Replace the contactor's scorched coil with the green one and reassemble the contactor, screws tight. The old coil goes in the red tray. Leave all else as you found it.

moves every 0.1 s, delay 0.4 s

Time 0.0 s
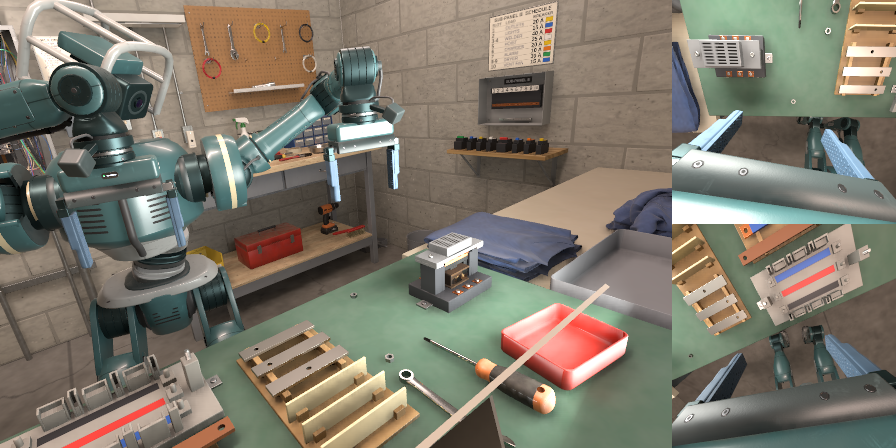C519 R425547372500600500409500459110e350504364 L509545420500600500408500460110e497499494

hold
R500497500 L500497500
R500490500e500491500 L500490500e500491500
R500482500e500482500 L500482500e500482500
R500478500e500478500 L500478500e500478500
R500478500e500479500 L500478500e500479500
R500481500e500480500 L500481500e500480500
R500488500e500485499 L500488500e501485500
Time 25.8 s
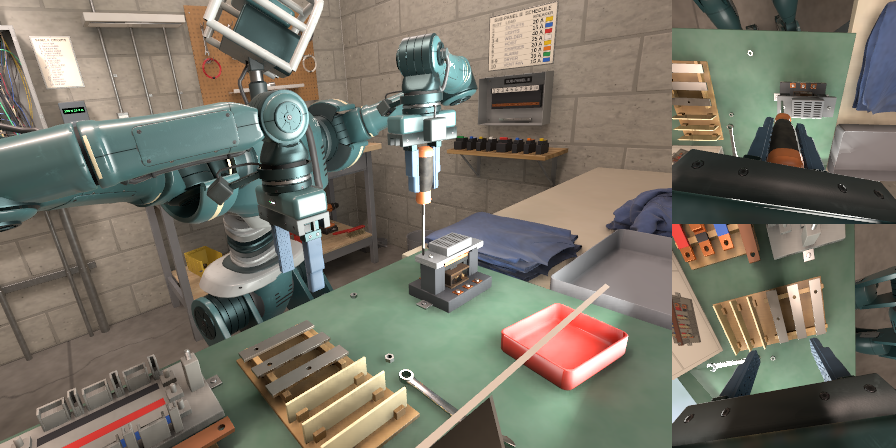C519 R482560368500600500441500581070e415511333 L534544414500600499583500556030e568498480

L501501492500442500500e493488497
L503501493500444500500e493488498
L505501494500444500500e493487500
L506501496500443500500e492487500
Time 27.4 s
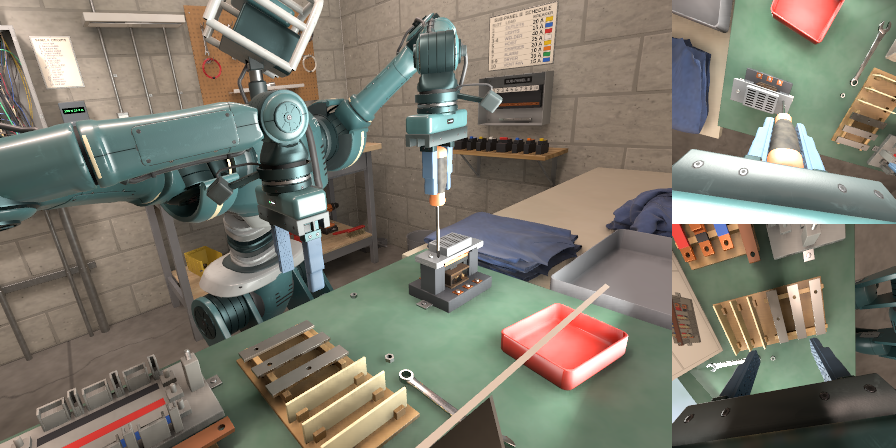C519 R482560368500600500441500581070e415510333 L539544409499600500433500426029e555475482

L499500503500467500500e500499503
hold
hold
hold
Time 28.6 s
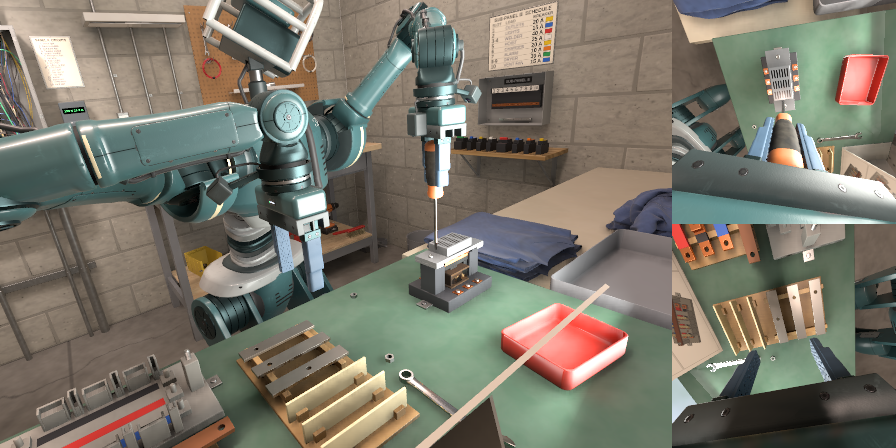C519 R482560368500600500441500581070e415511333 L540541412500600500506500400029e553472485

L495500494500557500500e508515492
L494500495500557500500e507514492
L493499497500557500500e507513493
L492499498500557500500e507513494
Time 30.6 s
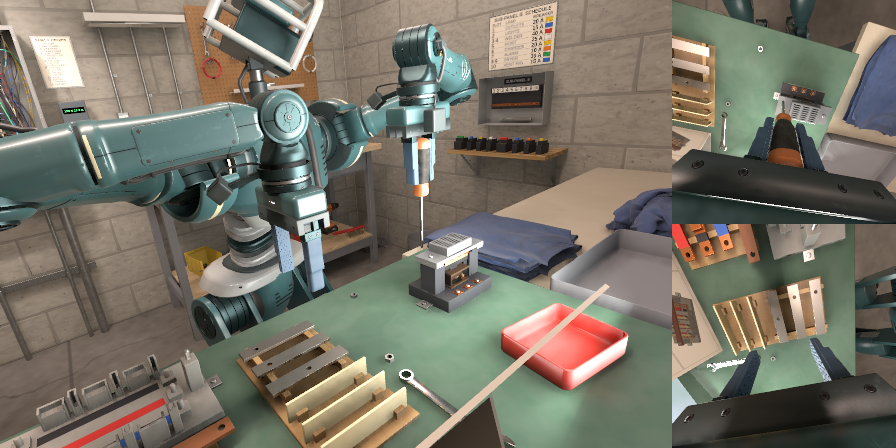C519 R482560368500600500441500581070e415511333 L534540415500600499591500542029e569502480

L500506499
L500511497501501500500
L500512498
L500509499500496500500
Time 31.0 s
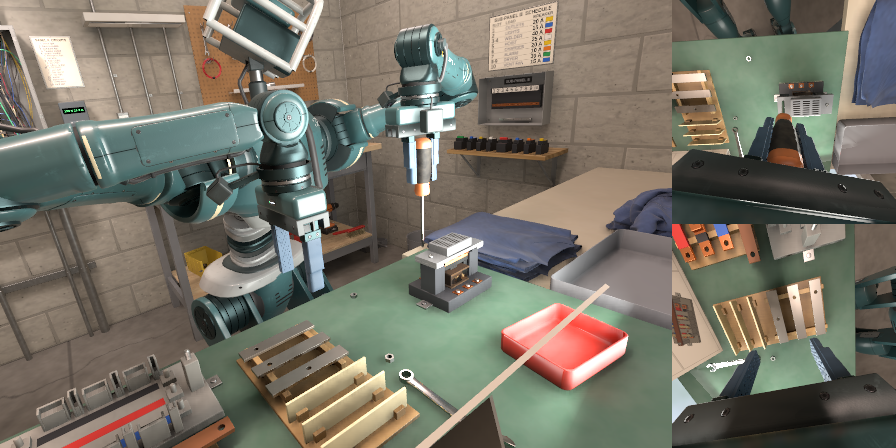C519 R482560368500600500441500581070e415511333 L534540415500600500594500533029e569502480

L498506498500476500500
L496506495500454501500e497492498
L495506492499445501500e496489498
L495505491499443501500e496490498
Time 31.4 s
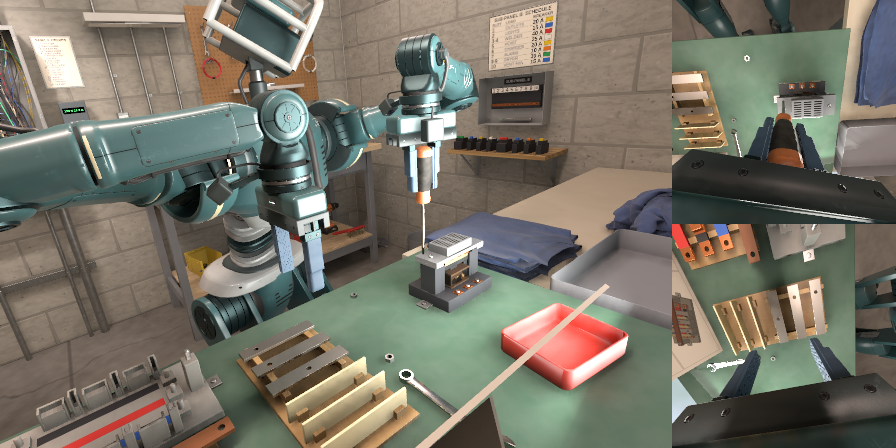C519 R482560368500600500441500581070e415511333 L534543415500600500594500535029e569504479

L497505490499442501500e496492498
L499505490499442501500e495491498
L502505491499442500500e495490498
L504505491498443500500e496490500
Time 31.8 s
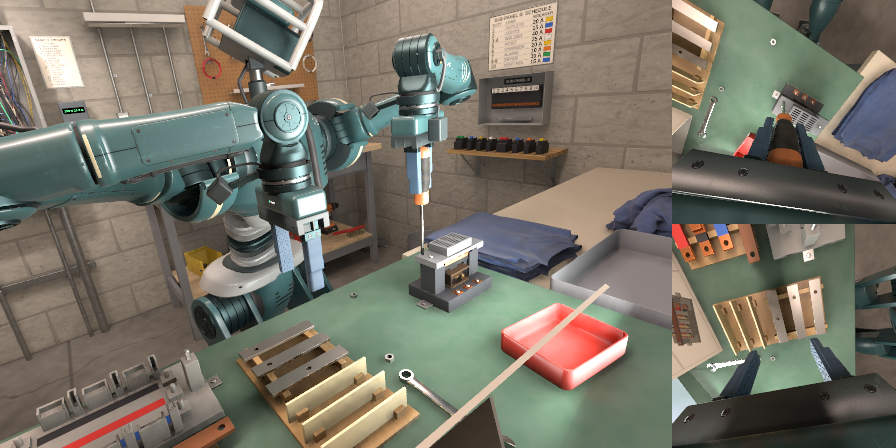C519 R482560368500600500441500581070e415510333 L532544413501600501553499585029e568500478

L506505492498443499500e496490501
L507505493499442499500e495490501
L509505495499442499500e495489503
L510505496499442499500e496489504
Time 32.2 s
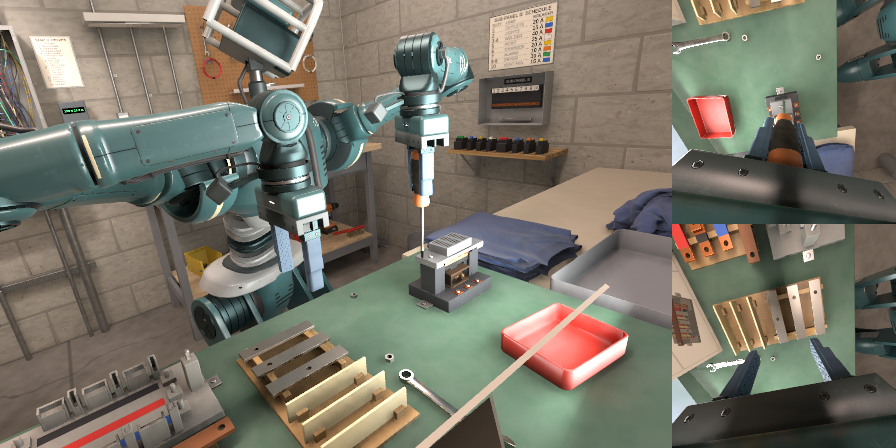C519 R482560368500600500441500581070e415511333 L533544409499600501459499591029e565494476

L510505499500443499500e496488505
L510505501500443499500e495487506
L510504503501442499500e494487507
L510504505501442498500e494487506
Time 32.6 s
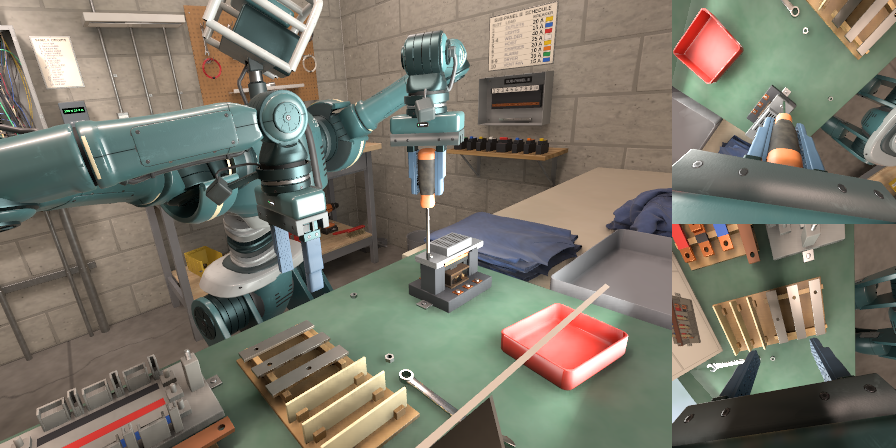C519 R482560368500600500441500581070e415511333 L535544407499600500404499527029e563489477

L508504507501442498500e493486507
L506504508501442499500e492485507
L504504509501443500500e490484507
L502504510502443500500e489483506
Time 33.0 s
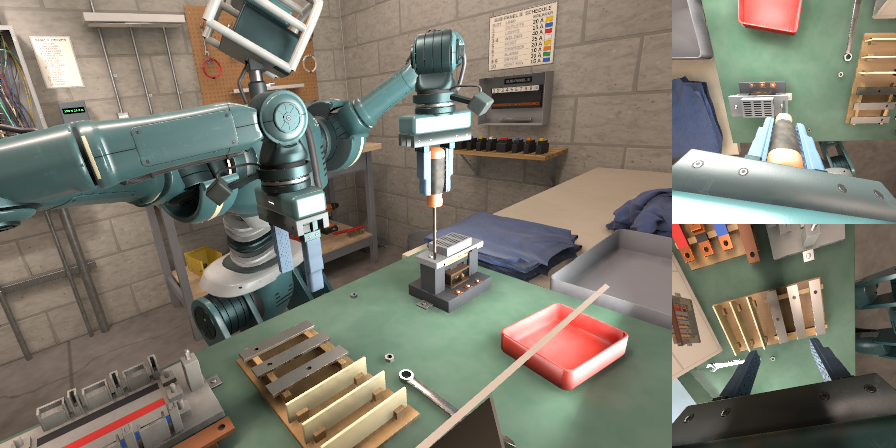C519 R482560368500600500441500581070e415511333 L539544408499600499418499443029e560483480

L500504510502442500500e487483505
L498504509502446500500e487484504
L498504506502466500500e491490502
hold
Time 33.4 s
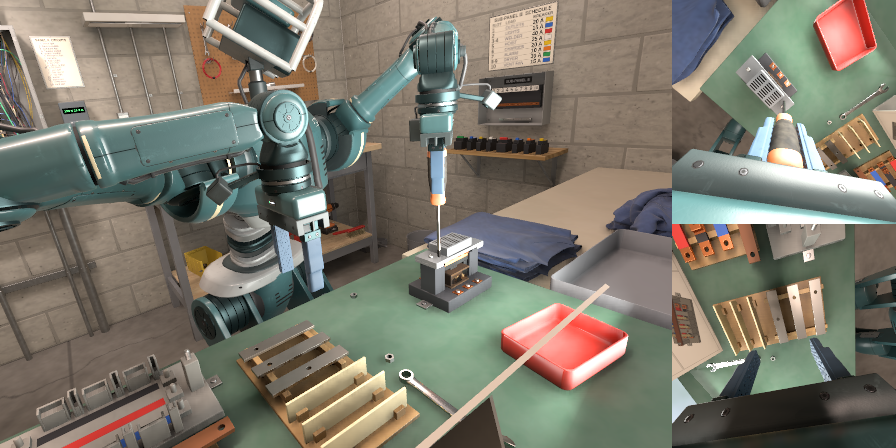C519 R482560368500600500441500581070e415511333 L540544410500600499479499402029e557478483

hold
hold
L500498503
L500492502501504501500
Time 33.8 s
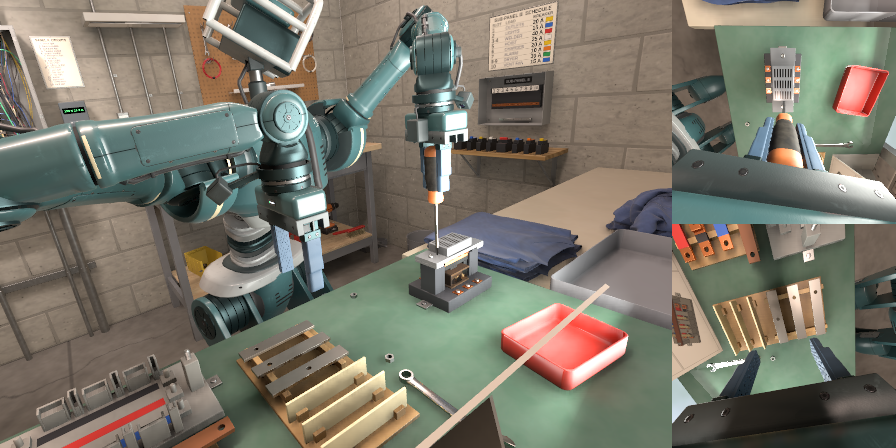C519 R482560368500600500441500581070e415511333 L540544413501600499540499409029e552472485

L502492497500524500500
L502496494500545500500e511513495
L502499493500554500500e511515493
L500500493500556500500e511516492
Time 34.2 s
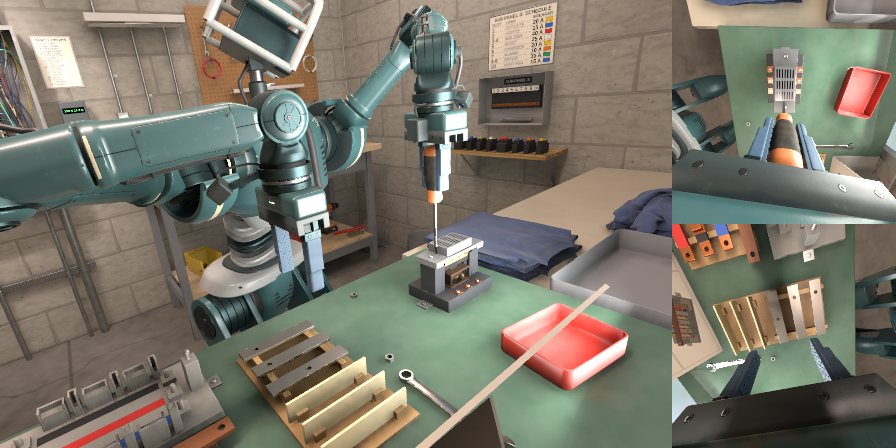C519 R482560368500600500441500581070e415511333 L540542413500600500538500408029e552472486

L498499493500557500500e510516491
L497499493500557500500e508515491
L495500494500557500500e507514491
L494500495500556500500e506513492
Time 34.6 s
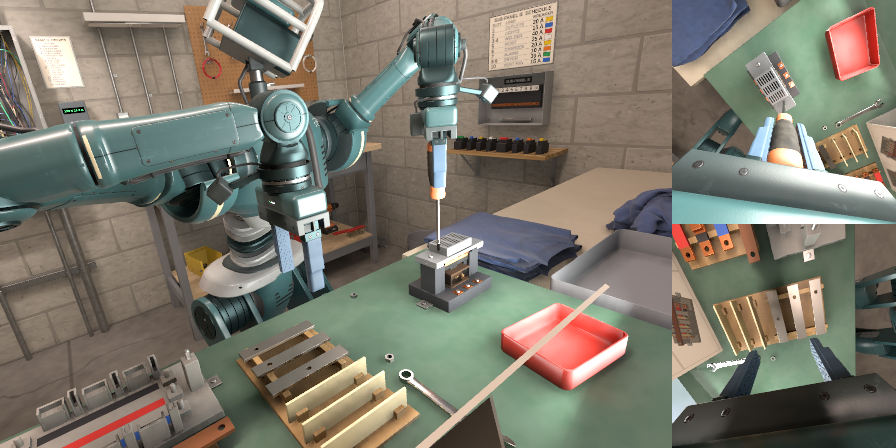C519 R482560368500600500441500581070e415511333 L540541411500600500474500404029e556476484

L493499496500557500500e506513493
L492499498499557500500e505512494
L492499500499557500500e505512496
L492500502500557500500e505512496
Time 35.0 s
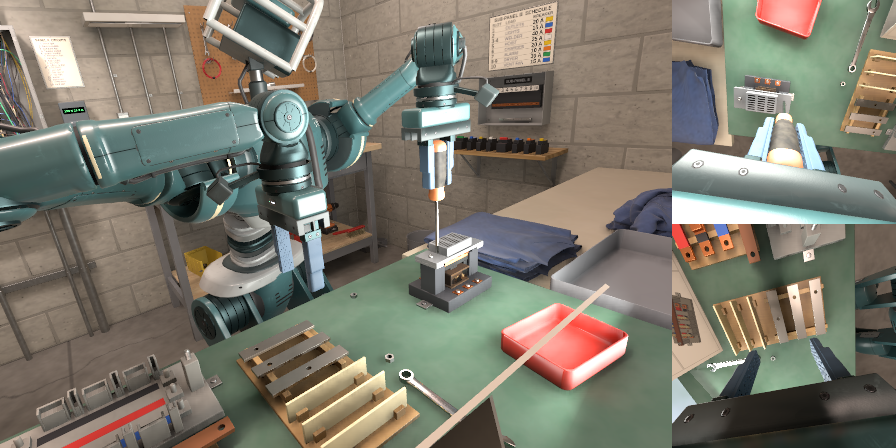C519 R482560368500600500441500581070e415511333 L538541408500600500405500468029e561484479

L492500504500557500500e505511497
L493499505500556500500e505511498
L495499506500556500500e506513499
L496499507500557500500e506513500
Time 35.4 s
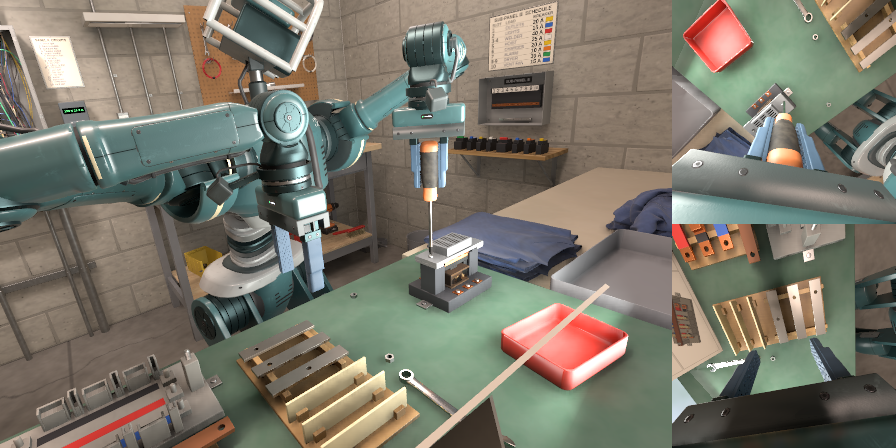C519 R482560368500600500441500581070e415511333 L535541407500600499410500543029e562489478

L497499508500557500500e506512502
L499499508500557500500e506512502
L501500508500556500500e506512503
L503500508500556500500e506513504
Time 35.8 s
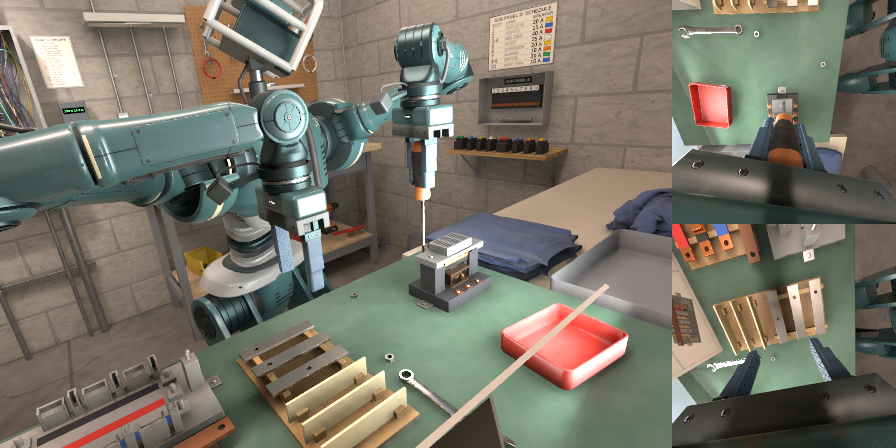C519 R482560368500600500441500581070e415511333 L532540410500600500485500599029e566495477

L504499507500557500500e505511504
L505499506500553500500e502500507
L503499503500533500500e500495506
hold
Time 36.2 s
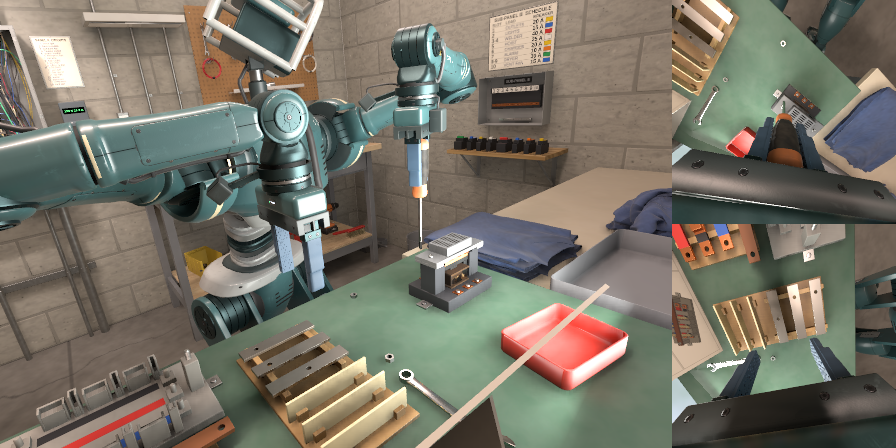C519 R482560368500600500441500581070e415511333 L532540414500600500566500575029e568501478

L500500500
L500500500500500500500
L500501500
L500507498
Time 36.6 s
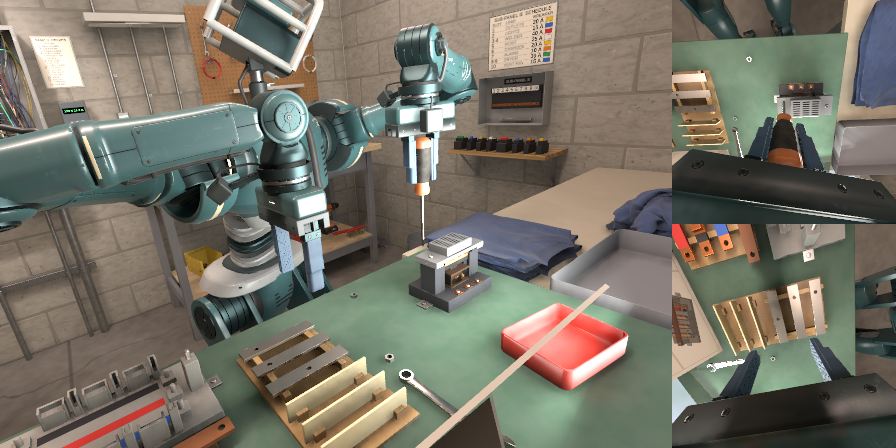C519 R482560368500600500441500581070e415511333 L534540415500600500594500533029e569501480

L501513497
L501512498
L500508499499496500500
L497506497499476500500
L495506494500455500500e496490497
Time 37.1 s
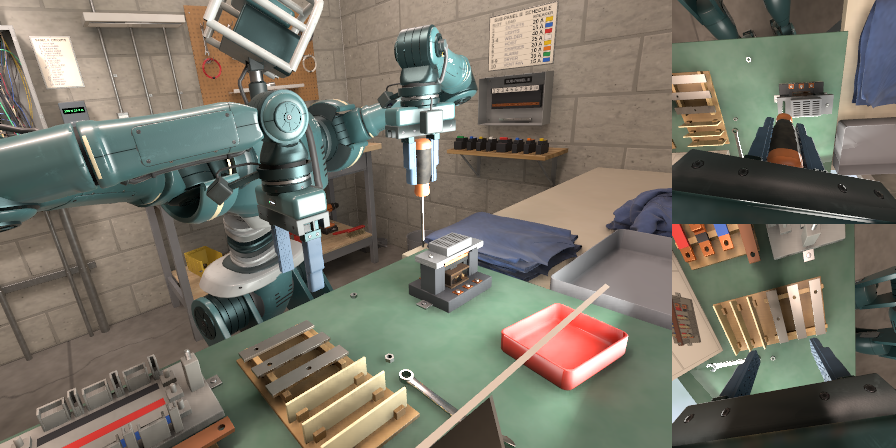C519 R482560368500600500441500581070e415511333 L534542415500600500594500533029e569502480

L495506492500445501500e495488497
L496506491498443501500e496491498
L497506490498442501500e496492498
L499506490498442501500e495491498
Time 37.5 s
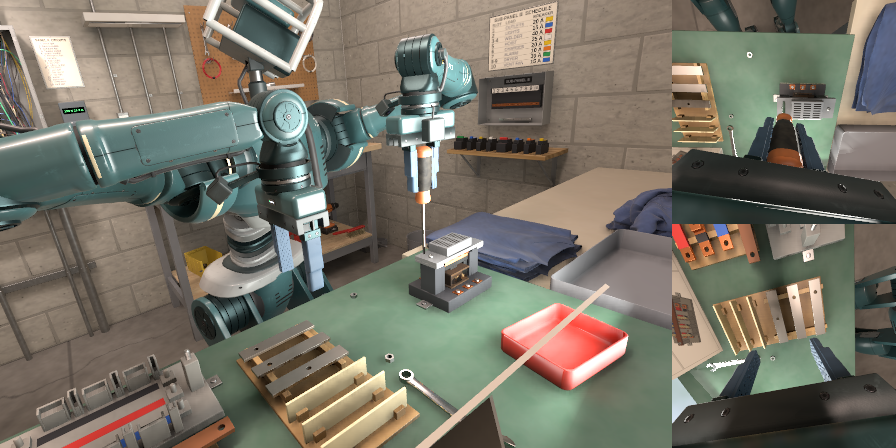C519 R482560368500600500441500581070e415511333 L533544414501600501583499556029e568500479

L502506490499443501500e495490499
L504506490499442500500e495490499
L506506492498442499500e496491500
L507506493498443499500e496490502
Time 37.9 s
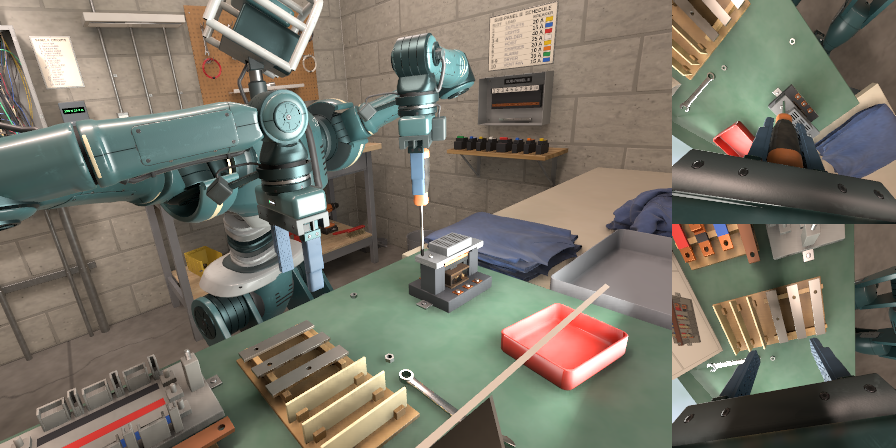C519 R482560368500600500441500581070e415511333 L532544411501600501522499597029e566496477

L509506495499442499500e495489503
L510506496500442499500e495489503
L511506498500442498500e495488505
L511505501500442498500e494487506
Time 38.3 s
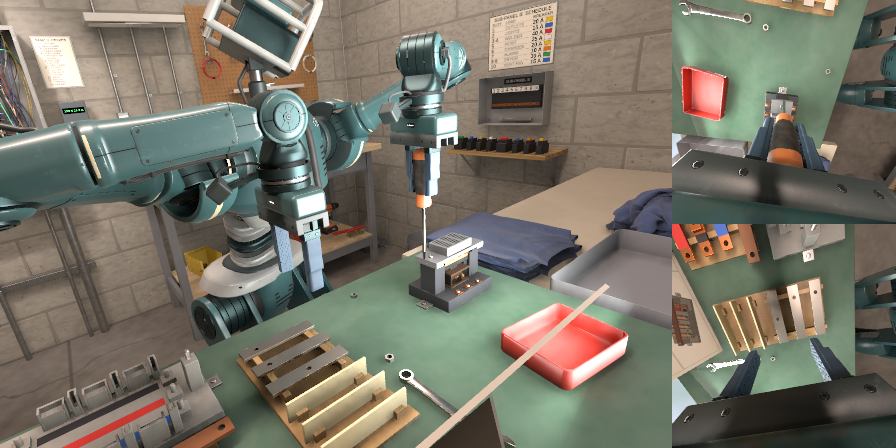C519 R482560368501600500441500581070e415510333 L533544408500600501432499573029e563490477

L511505503500442498500e494487507
L510505505501442498500e493486507
L508505507501442499500e492485507
L506505509501443499500e491485507
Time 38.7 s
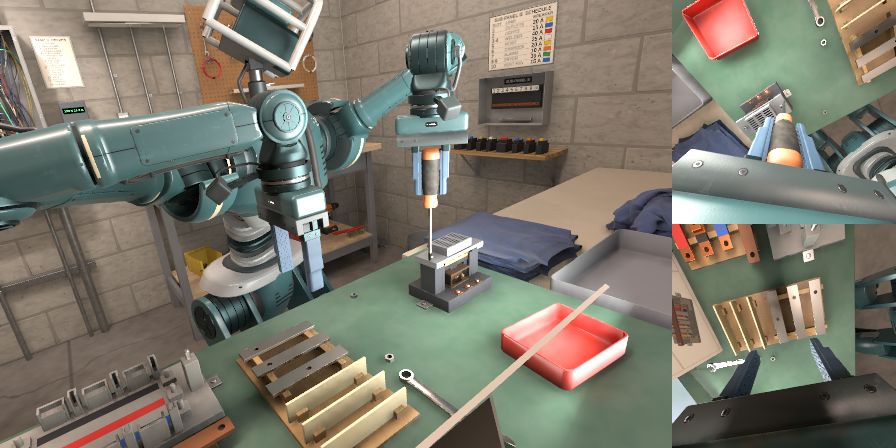C519 R482560368500600500441500581070e415511333 L536544407499600500400499495029e560484479

L504505510502443499500e489484506
L502505510502442500500e487483505
L500505510502442500500e485482504
L498505510503446500500e485483502
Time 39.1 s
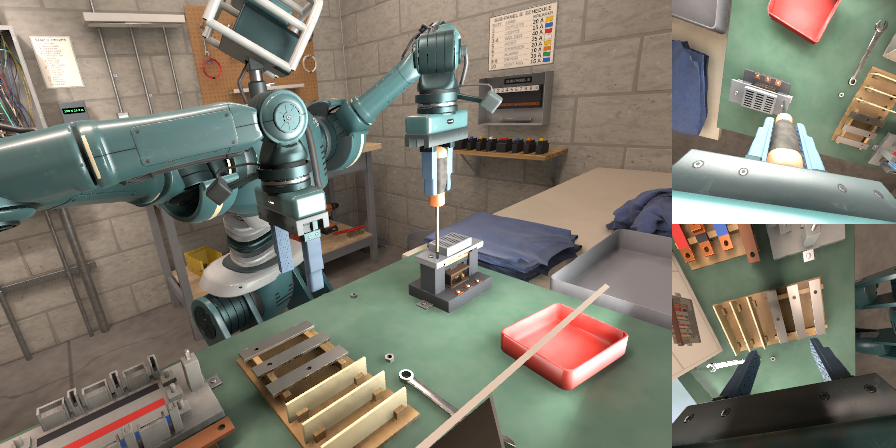C519 R482560368500600500441500581070e415511333 L539544409499600499440498420029e557478482

L498505507503467501500e490490500
L499505504502489501500e496497499
Le500501498
hold
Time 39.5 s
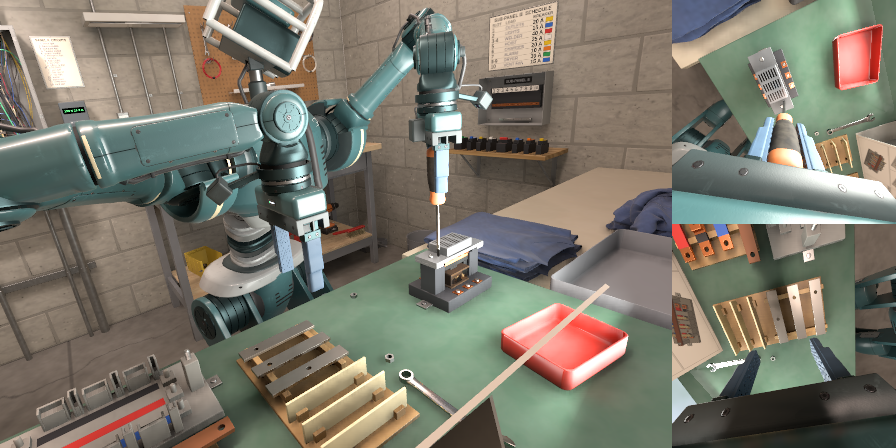C519 R482560368500600500441500581070e415511333 L540544412500600498512498401029e553472485

L500503502
L500498502
L500492501502503500500
L500492497500523500500
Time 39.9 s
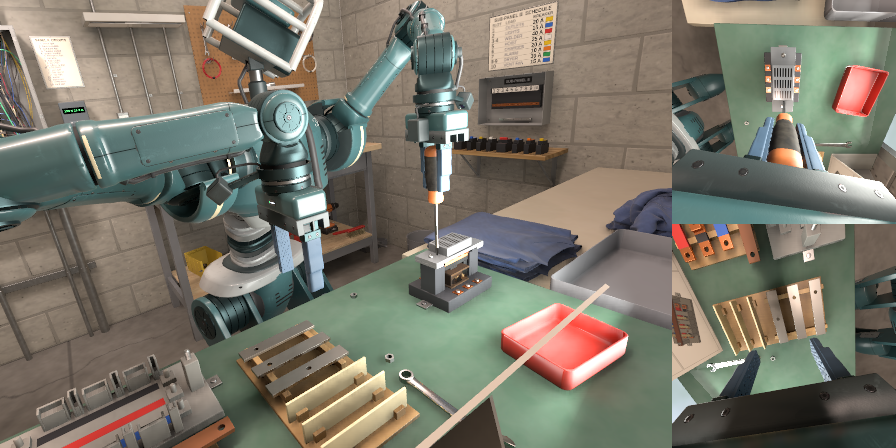C519 R482560368500600500441500581070e415511333 L540544413500600498540498409029e550469486

L501496495500546500500e512513496
L502499493500555500500e513516494
L501499492500556500500e513517493
L499499492500557500500e512516492
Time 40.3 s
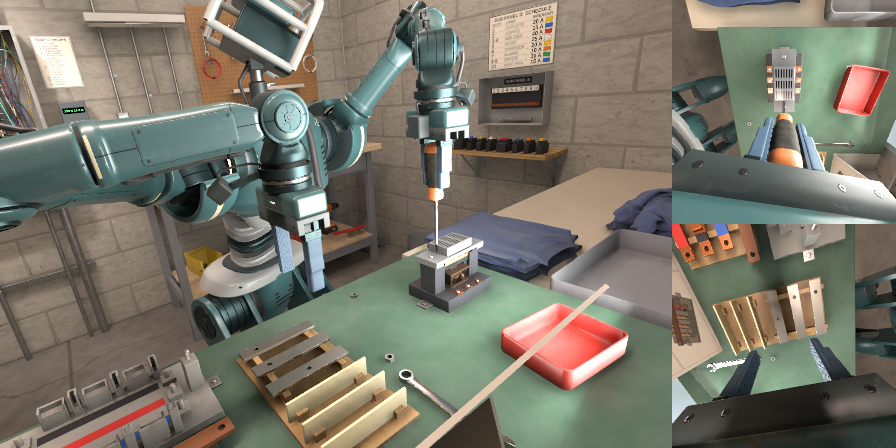C519 R482560368500600500441500581070e415511333 L540542413500600500534500406029e550469485

L497500493500557500500e510515492
L495500494500556500500e508515492
L493499495500557500500e507514493
L492499497500557500500e506513494
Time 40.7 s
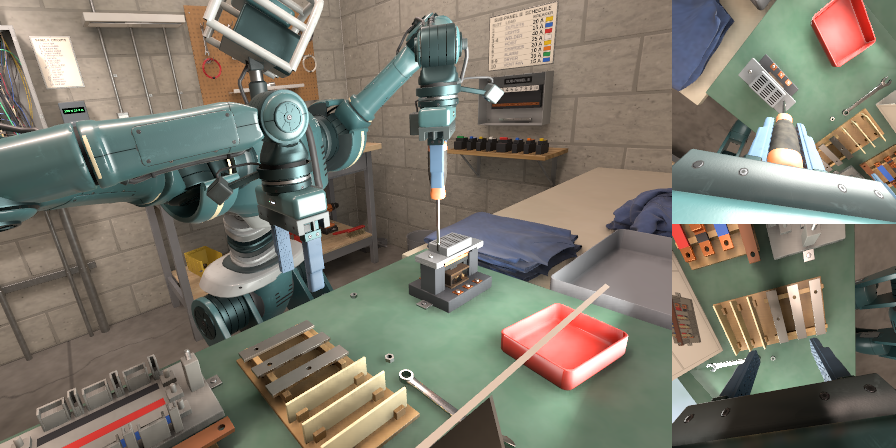C519 R482560368500600500441500581070e415510333 L540541409500600500443500417029e557478482

L492500499499557500500e506512495
L492500500500557500500e506512496
L492499502500556500500e506512496
L493499503500557500500e507513498
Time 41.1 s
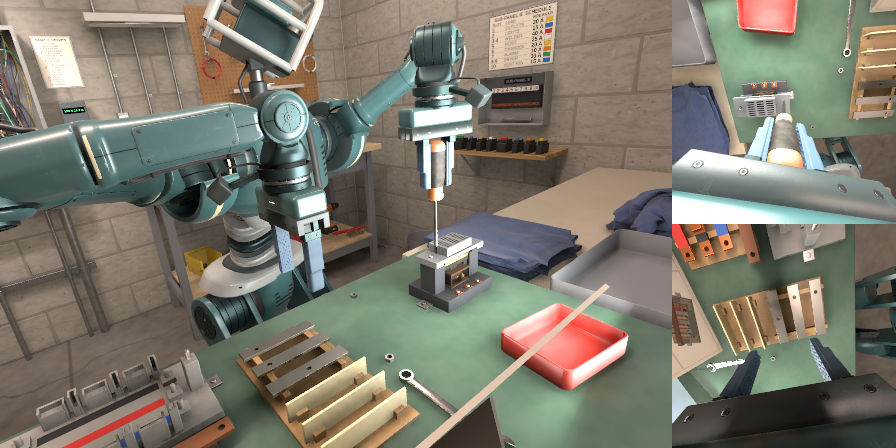C519 R482560368500600500441500581070e415511333 L537541407500600500401500490029e560484479

L494499505500557500500e506512499
L494500506500557500500e506512500
L495500507500557500500e506512501
L497499508500557500500e507513502
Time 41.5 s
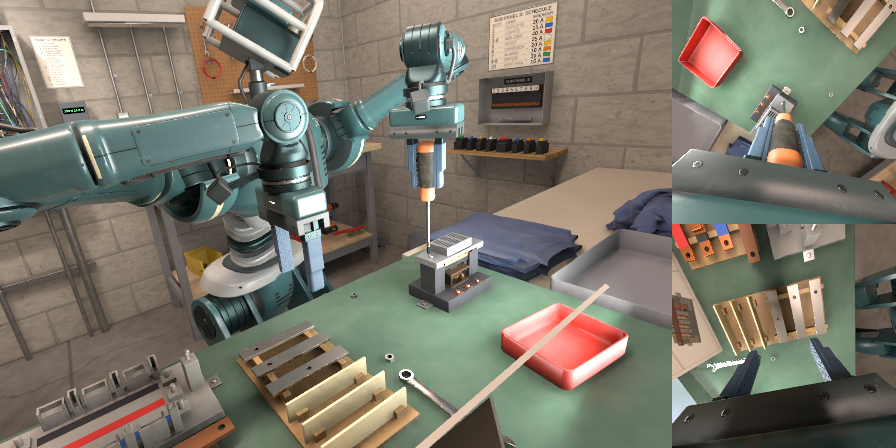C519 R482560368500600500441500581070e415511333 L534540408500600500428500570029e563489477

L500499508500556500500e507513503
L501500508500557500500e507513504
L502500508500557500500e506513503
L504499507500557500500e506513503
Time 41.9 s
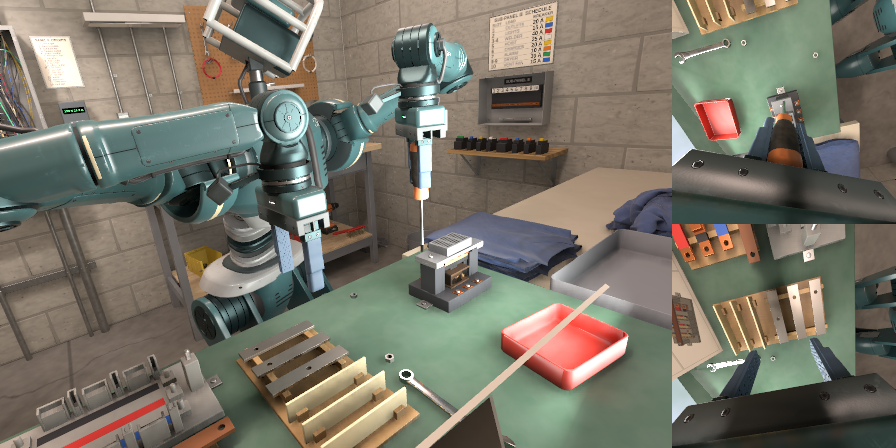C519 R482560368500600500441500581070e415511333 L532540411500600500507500600029e566495478

L505499506500552500500e505512503
L504500503500532500500e503507502
L501500501500511500500
hold
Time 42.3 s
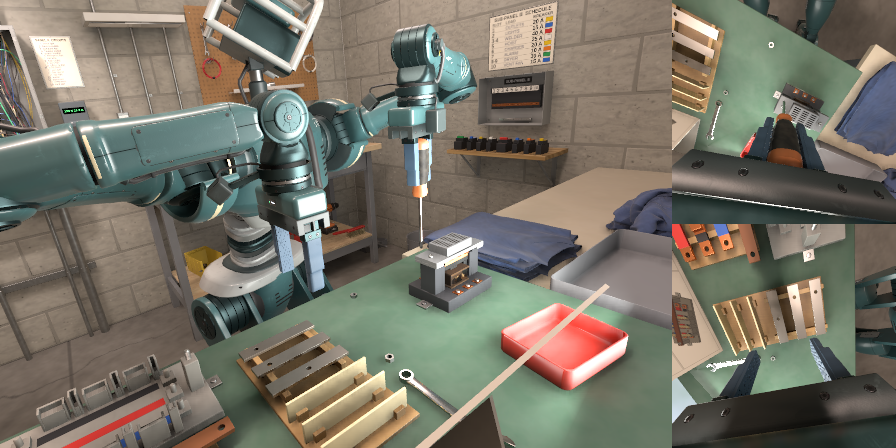C519 R482560368500600500441500581070e415511333 L533540414500600500581500558029e568501479

hold
L501506498
L501512497
L500512498
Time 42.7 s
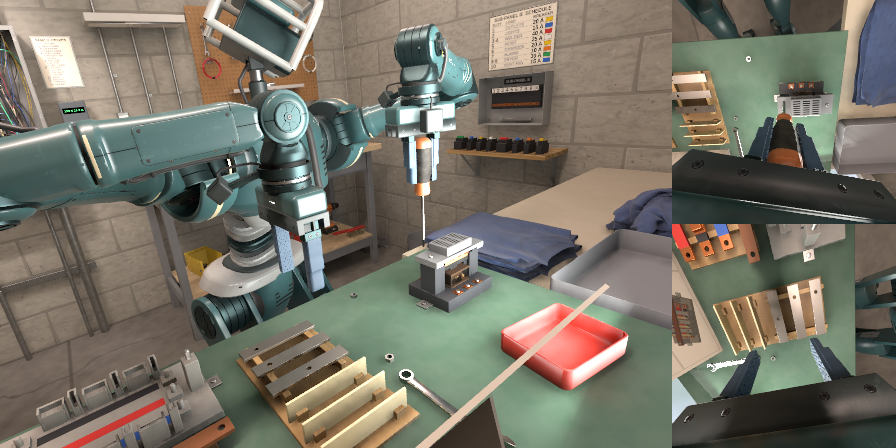C519 R482560368500600500441500581070e415510333 L534540415500600500594500533029e569503480

L499509499500496500500
L497506497500476501500
L495506495500455501500e497493498
L494506492500445501500e495489497
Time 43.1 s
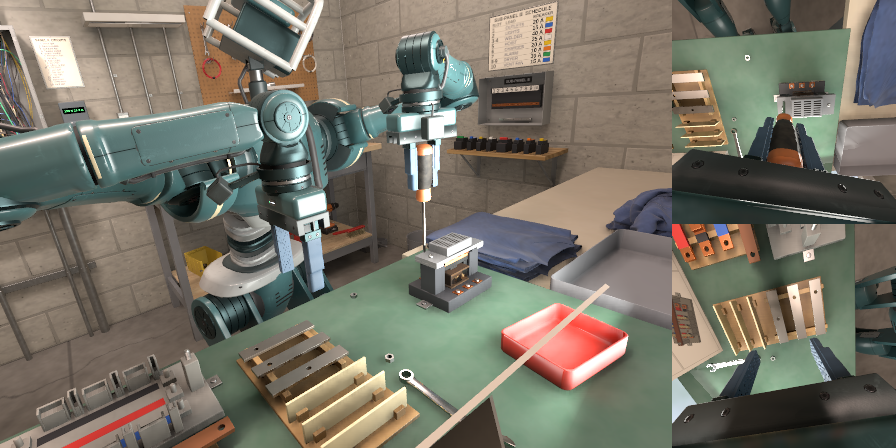C519 R482560368500600500441500581070e415511333 L534543415500600500594500533029e569504479

L495506491499442501500e496491497
L497506490498442502500e496492498
L500505490498443501500e496491499
L502505490499442501500e496491499
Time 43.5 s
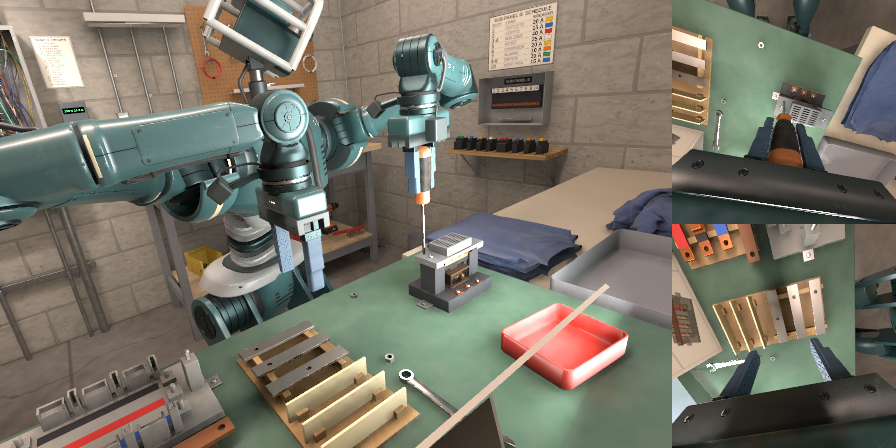C519 R482560368500600500441500581070e415511333 L533544414501600501570498572029e569502478

L504505490499442500500e496491500
L505505492499442500500e496490501
L507505493499443499500e496490502
L509505495499443499500e496490503
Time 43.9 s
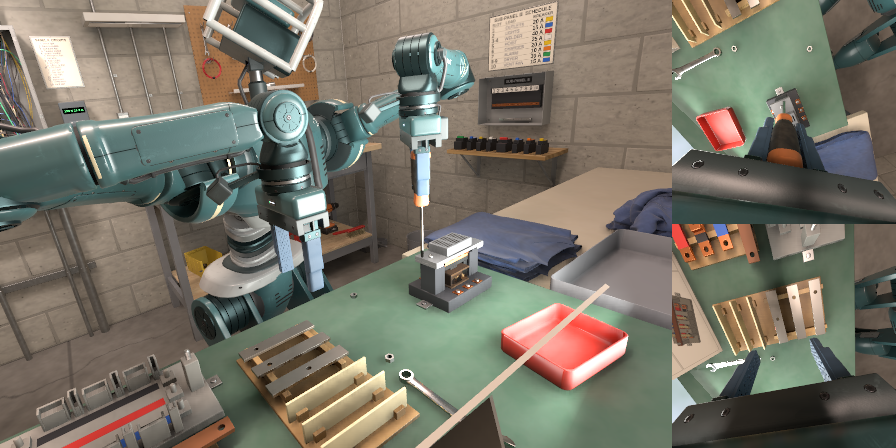C519 R482560368500600500441500581070e415511333 L532544410500600501479499598029e565496476

L510505497499442499500e496489505
L511505499499441498500e496488506
L511505501500442498500e495488505
L510505503501443499500e495487506
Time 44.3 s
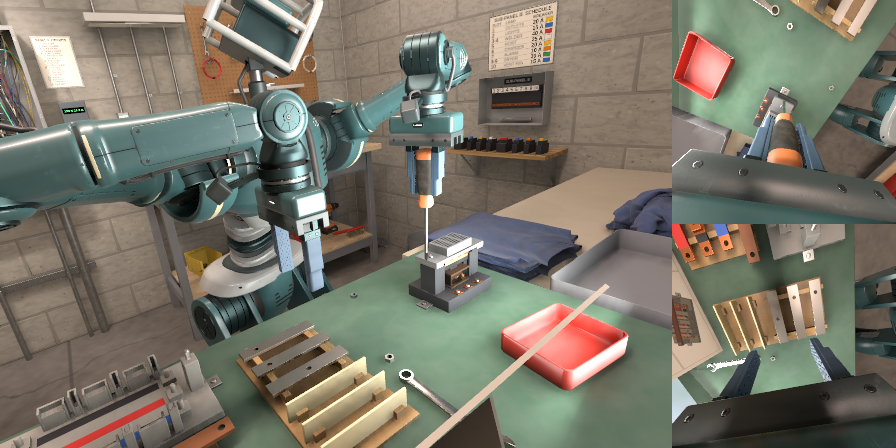C519 R482560368500600500441500581070e415511333 L534544407499600501412498548029e563491476

L509505505501442499500e494486506
L508505507501442499500e493486507
L507504508502443499500e492486507
L504504509502442499500e491485506
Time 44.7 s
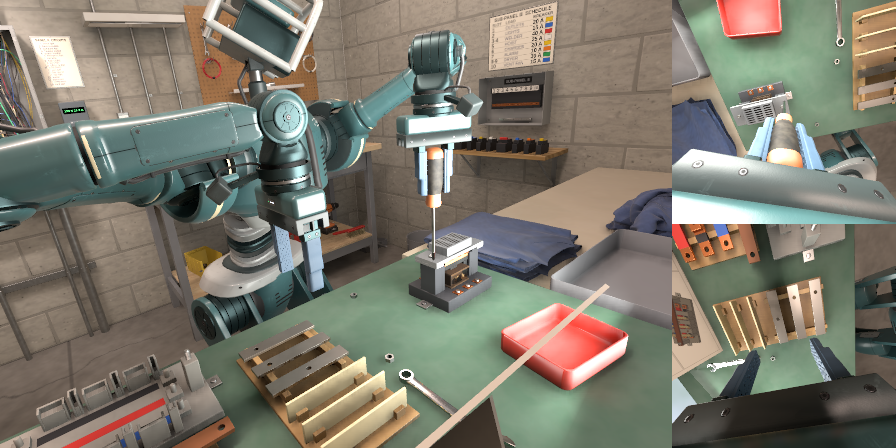C519 R482560368500600500441500581070e415511333 L538544407499600499407499463029e561485479

L502504510502442499500e489483506
L500504510502443500500e487482506
L498504509502447500500e487484504
L498504506502466500500e492490502
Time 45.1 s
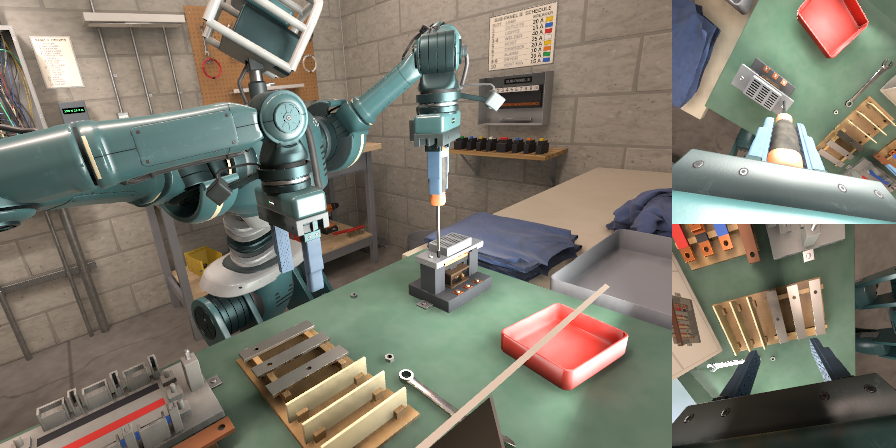C519 R482560368500600500441500581070e415511333 L540544410500600499469499405029e558479483

hold
hold
L500504502
L500503502
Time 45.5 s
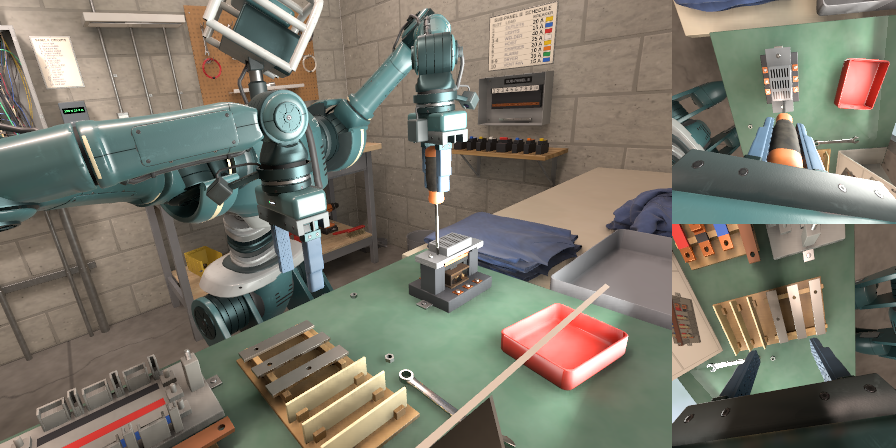C519 R482560368500600500441500581070e415511333 L540544413501600499539499408029e553472485

L500498502
L500492502501503501500
L502492498500524500500
L503496494500546500500e510512495
L502499492500554500500e510515492
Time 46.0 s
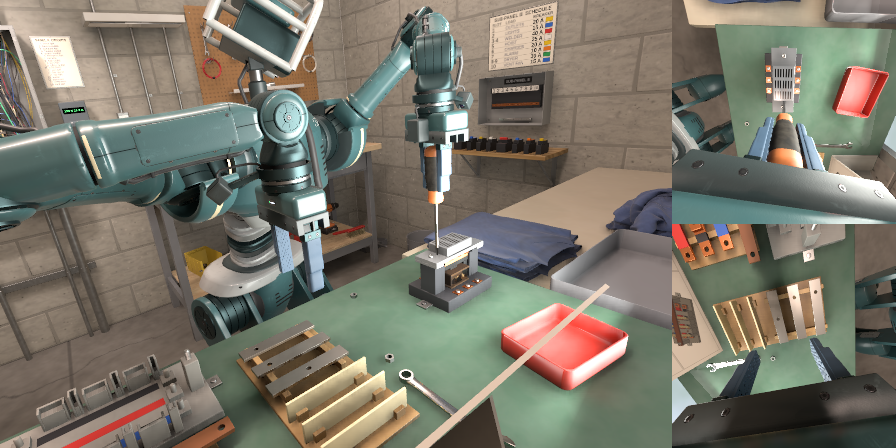C519 R482560368500600500441500581070e415511333 L540544413501600500541499409029e553472485

L500500492500556500500e510516492
L498500493500557500500e510516492
L496499493500557500500e508515491
L495499494500557500500e507514492
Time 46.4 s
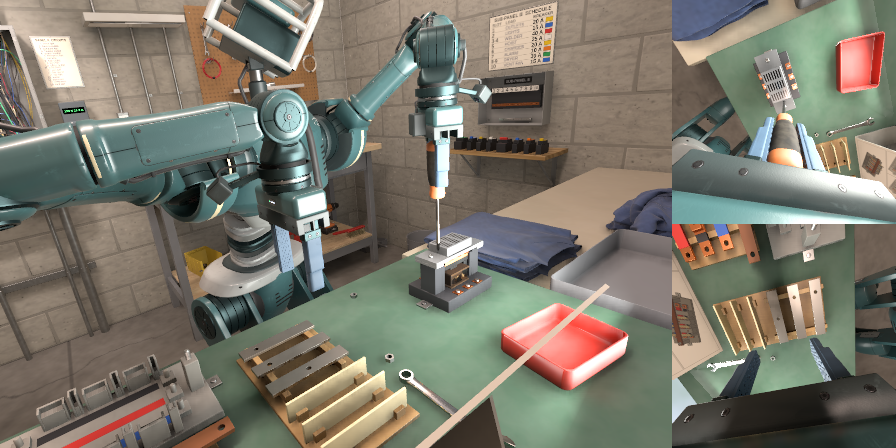C519 R482560368500600500441500581070e415511333 L540541411500600500484500401029e556477484

L494499495500557500500e506513492
L493500497499557500500e506513493
L492500498499557500500e505513494
L492499500500556500500e504511495
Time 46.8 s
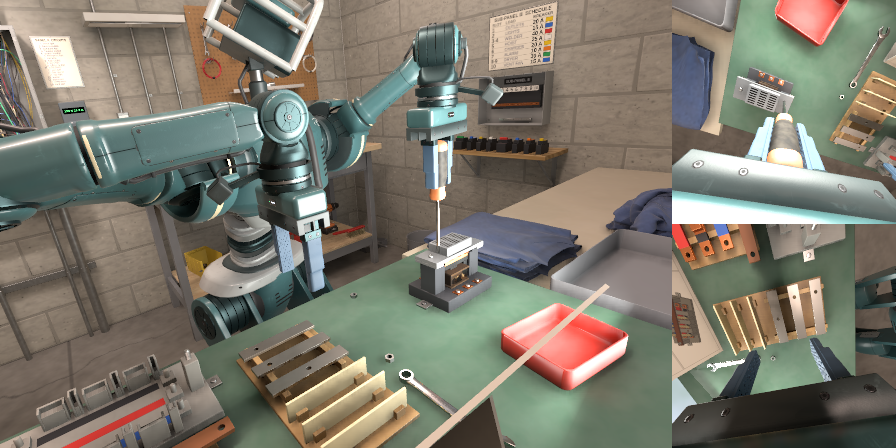C519 R482560368500600500441500581070e415511333 L539541408500600500414500449029e560483480

L491499502500557500500e504511495
L492500503500557500500e505512497
L494500505500556500500e506513498
L495499507500557500500e506512500
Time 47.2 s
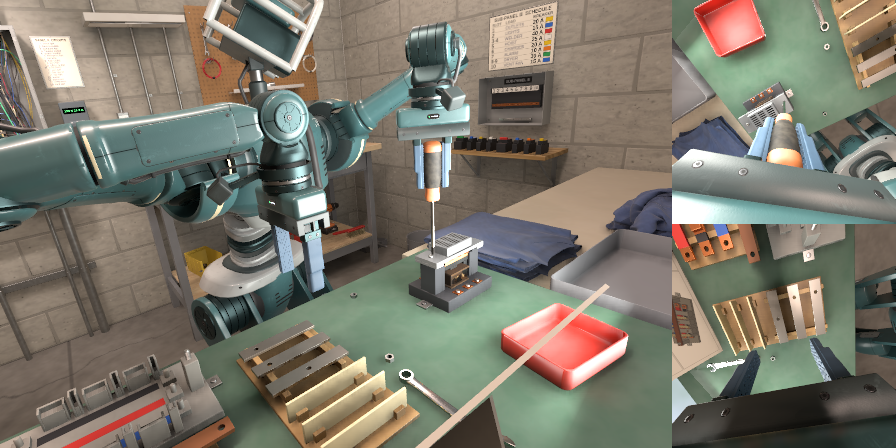C519 R482560368500600500441500581070e415511333 L536541407500600500405500532029e563489478

L496499508500557500500e506512501
L497500508500557500500e506512502
L499499508500557500500e505511502
L501499508500557500500e506513503
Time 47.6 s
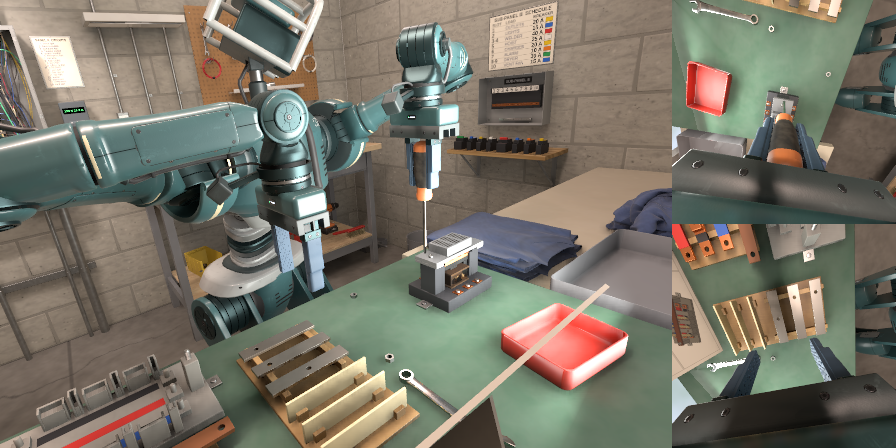C519 R482560368500600500441500581070e415511333 L533540409500600500464500593029e565494477

L502499508500557500500e506513503
L504499507500557500500e504506506
L505500506500552500500e502499508
L504499503500532500500e501498505
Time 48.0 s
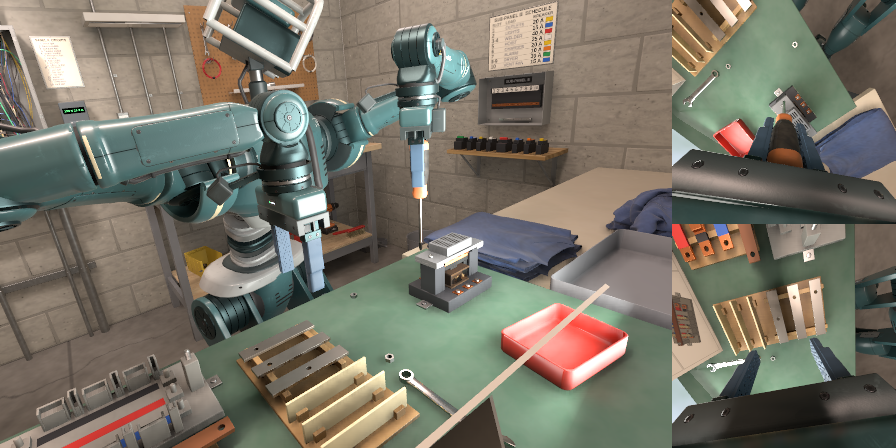C519 R482560368500600500441500581070e415511333 L532540413500600500549500587029e568500478

L501499501500511500500e501499502
hold
hold
L500507498
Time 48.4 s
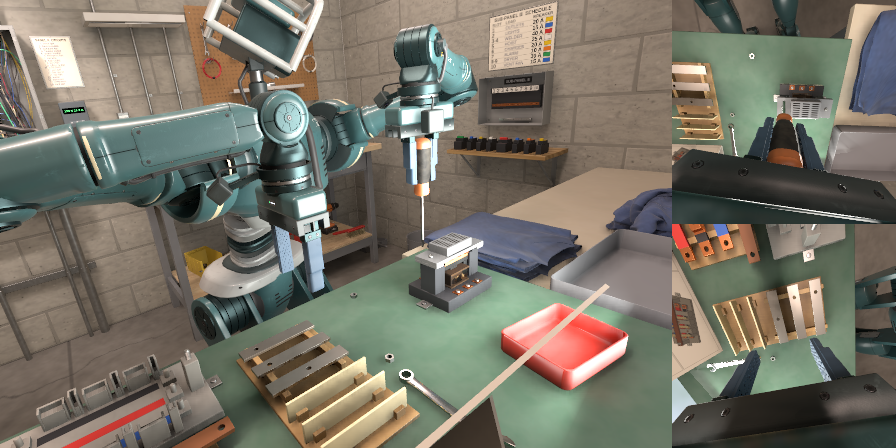C519 R482560368500600500441500581070e415511333 L534540415500600500594500535029e569501480

L501513496
L501513497
L500509499499496500500
L497506498499476500500
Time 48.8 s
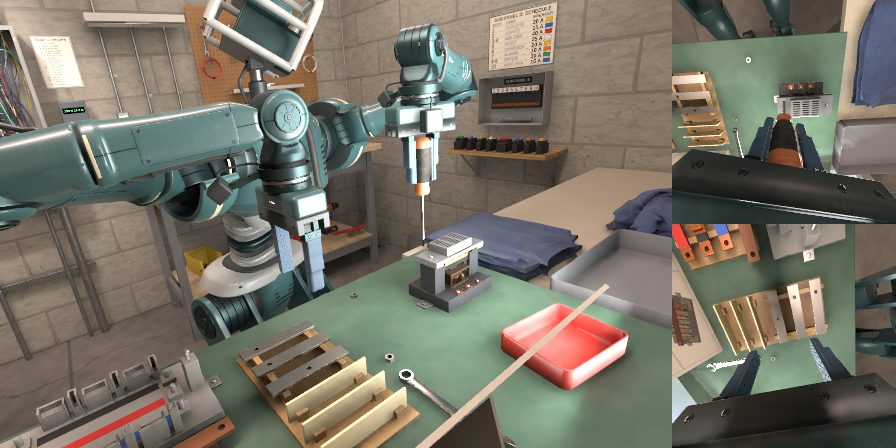C519 R482560368500600500441500581070e415510333 L534541415500600500594500533029e569502480

L495506495500454501500e496491498
L495506492500445501500e495489497
L495506491499443501500e495491496
L497506490498442501500e496491498
